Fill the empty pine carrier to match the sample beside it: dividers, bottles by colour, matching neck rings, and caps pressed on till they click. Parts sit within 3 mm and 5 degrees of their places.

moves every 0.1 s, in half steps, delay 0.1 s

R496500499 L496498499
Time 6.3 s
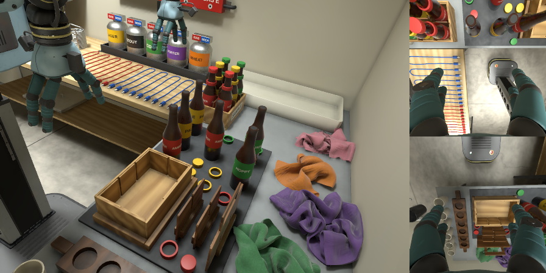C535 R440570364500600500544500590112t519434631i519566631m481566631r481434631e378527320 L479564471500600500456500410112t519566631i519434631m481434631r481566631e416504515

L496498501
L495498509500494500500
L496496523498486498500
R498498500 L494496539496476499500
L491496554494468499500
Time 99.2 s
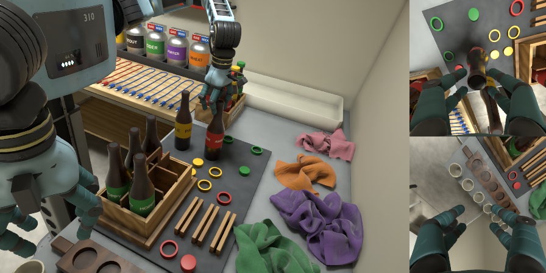C535 R462573299500600500590500543043t519471631i519530631m481530631r481471631e388537295 L520599430500600501436500423035t519525631i519474631m481474631r481526631e502526502

L498520502t500496500i500505500
L498510502t500498500i500505500m500504500r500496500
Lt500499500i500502500
Lt500491497i500512496m500510496r500491496
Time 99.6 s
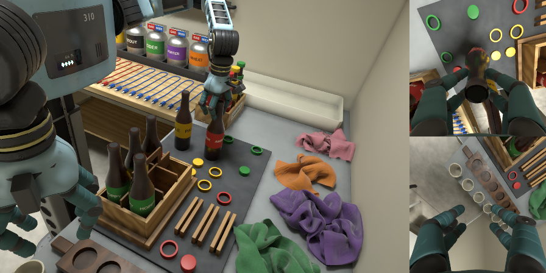C535 R462573299500600500590500543043t519471631i519530631m481530631r481471631e388537295 L520603430500600500436500423026t519521631i519478632m481482631r481517631e502527501

Lt500483494i500523491m500520491r500480491
Lt500479491i500529486m500526487r500474487
Lm500518490r500481490
Li500530486m500514493r500486493
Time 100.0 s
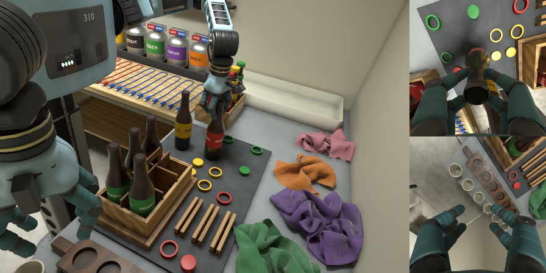C535 R462573299500600500590500543043t519471631i519530631m481530631r481471631e388537295 L520603430500600500436500423023t519518630i519479631m481495626r481506626e502527501

hold
L498498500
L498484500
L495466495
L482442479500498500500
L464426457500496500500
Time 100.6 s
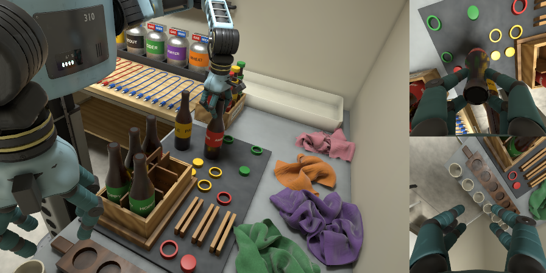C535 R462573299500600500590500543043t519471631i519530631m481530631r481471631e388537295 L520599429500600500436500423023t519518630i519479631m481495626r481506626e502525501

L449412436
L436408419500496500500e508446436
L428406411500496500500e506442424
L426408407498494500500e502440416
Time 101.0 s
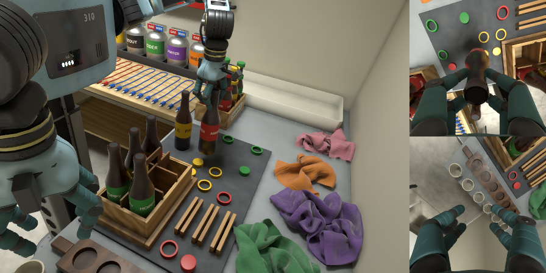C535 R462573299500600500590500543043t519471631i519530631m481530631r481471631e388537295 L512586418500600500437501422023t519518630i519479631m481495626r481506626e503518493

L423408405498494502500e497442411
L423408405498494502500
L423410405
L423412405500496502500
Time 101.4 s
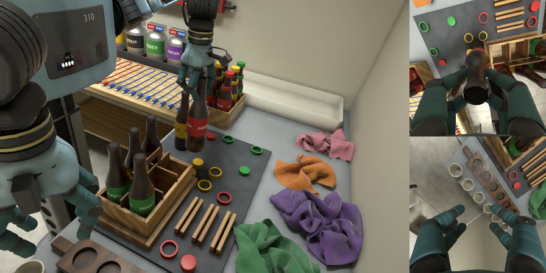C535 R462573299500600500590500543043t519471631i519530631m481530631r481471631e388537295 L500572403500600500440500420023t519518630i519479631m481495626r481506626e502509479

L426420411498496500500
L434430420498496500500
L450454441498496500500
L468476465
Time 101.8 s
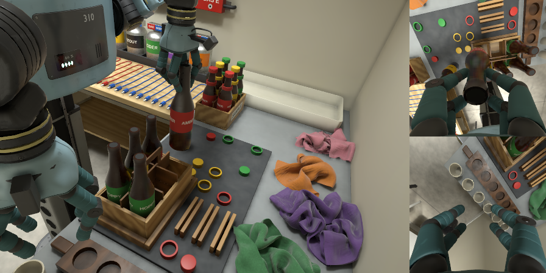C535 R462573299500600500590500543043t519471631i519530631m481530631r481471631e388537295 L490561390500600501442501419023t519518630i519479631m481495626r481506626e499503466

L483492485
L493498495
hold
hold
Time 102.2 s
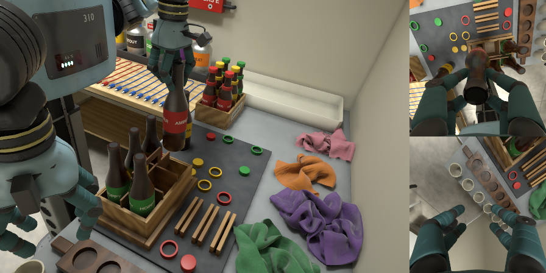C535 R462573299500600500590500543043t519471631i519530631m481530631r481471631e388537295 L488560388500600500442500418023t519518630i519479631m481495626r481506626e498503464

hold
L498502500502500500500
L500510500e498498488
L500526500e500502488
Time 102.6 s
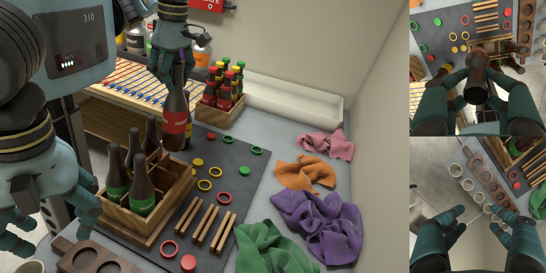C535 R462573299500600500590500543043t519471631i519530631m481530631r481471631e388537295 L488561387500600501442501418023t519518630i519479631m481495626r481506626e498503463

L500544502502500500500
L498570502
L498590502
L499606504
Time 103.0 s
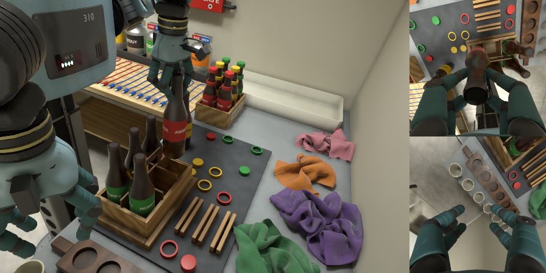C535 R462573299500600500590500543043t519471631i519530631m481530631r481471631e388537295 L488570387500600502442502418023t519518630i519479631m481495626r481506626e500505461

L499614504
L499614504e519538479
L497610505e514536477
L497596505e512532478
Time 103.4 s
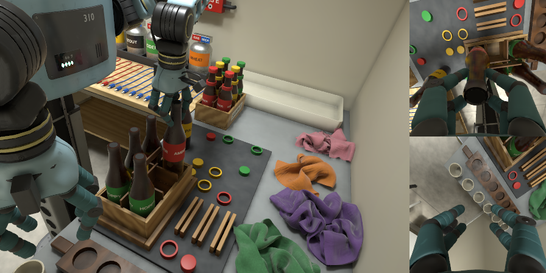C535 R462573299500600500590500543043t519471631i519530631m481530631r481471631e388537295 L489588387499600503442502418023t519518630i519479631m481495626r481506626e503511458

L497578505e512530484
L499556504e508522487
L498538502
hold
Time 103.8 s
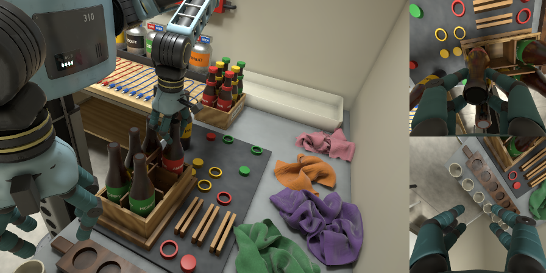C535 R462573299500600500590500543043t519471631i519530631m481530631r481471631e388537295 L488599387499600502442502418023t519518630i519479631m481495626r481506626e504515455

L498508502
hold
hold
hold
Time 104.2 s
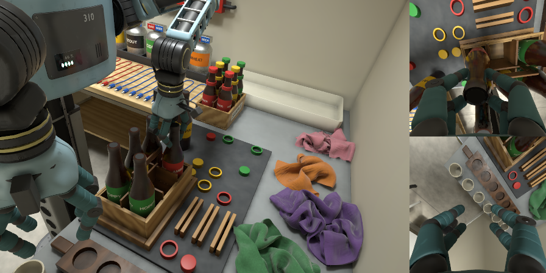C535 R462573299500600500590500543043t519471631i519530631m481530631r481471631e388537295 L488600387500600502442501418023t519518630i519479631m481495626r481506626e504515455

hold
hold
L501498504
hold
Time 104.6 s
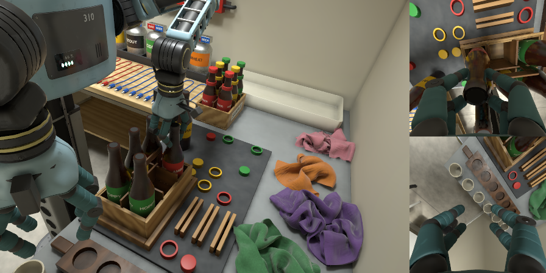C535 R462573299500600500590500543043t519471631i519530631m481530631r481471631e388537295 L488600387500600502442501418023t519518630i519479631m481495626r481506626e504515455

hold
L499498504
hold
hold
hold
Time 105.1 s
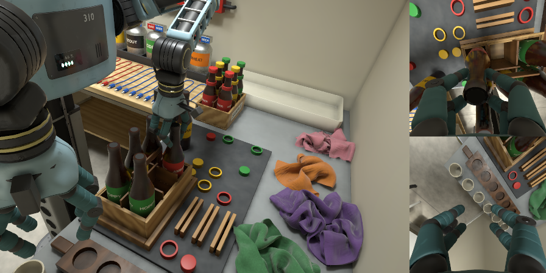C535 R462573299500600500590500543043t519471631i519530631m481530631r481471631e388537295 L489600387500600502442501418023t519518630i519479631m481495626r481506626e504515455

L497500505
L497504505
L499508504t500486495i500524490m500511494r500489494
Lt500495498i500508497m500504498r500496498
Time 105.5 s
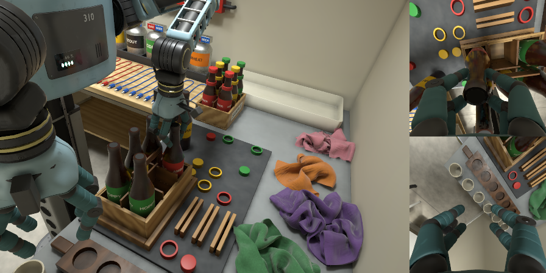C535 R462573299500600500590500543043t519471631i519530631m481530631r481471631e388537295 L488601387500600502442501418023t519518630i519479631m481495626r481506626e504516455

Lt500501500i500499500m500499500r500501500
L498502502t500503500i500497500m500497500r500503500
Lt500505500i500496500m500495500r500505500
Lt500507501i500494500m500487503r500513503
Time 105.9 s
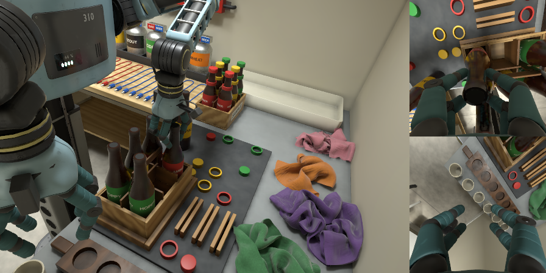C535 R462573299500600500590500543043t519471631i519530631m481530631r481471631e388537295 L488601388500600502442501418028t519521630i519476631m481492627r481508627e504516455

Lt500504501i500496500m500486504r500514504
Li500501500m500487503r500513503
Li500502500m500492502r500508502
Lm500495501r500505501
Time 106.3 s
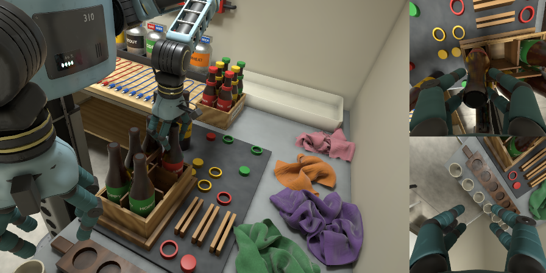C535 R462573299500600500590500543043t519471631i519530631m481530631r481471631e388537295 L488601387500600502442501418036t519526631i519473631m481479630r481521630e504516455

hold
hold
L498478502
L499456504m500499500
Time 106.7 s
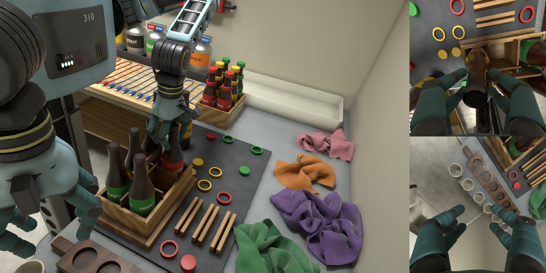C535 R462573299500600500590500543043t519471631i519530631m481530631r481471631e388537295 L488601387500600502442501418035t519526631i519474631m481476631r481525631e504516455

L499426504
L499410506500496500500m500499500r500501500
L500408512500476500500m500499500
L501418520500452500500
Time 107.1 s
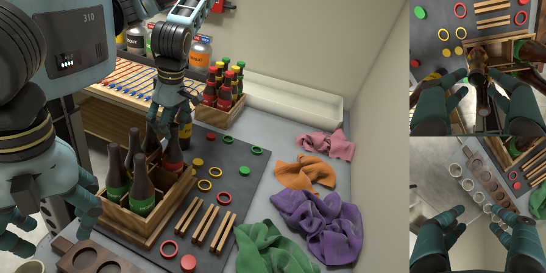C535 R462573299500600500590500543043t519471631i519530631m481530631r481471631e388537295 L488589388500600502445501417035t519526631i519474631m481475631r481525631e503511459

L502436534500434500500e481458542
L504450548500426498500
L504468560500422498500
L505480568500422500500
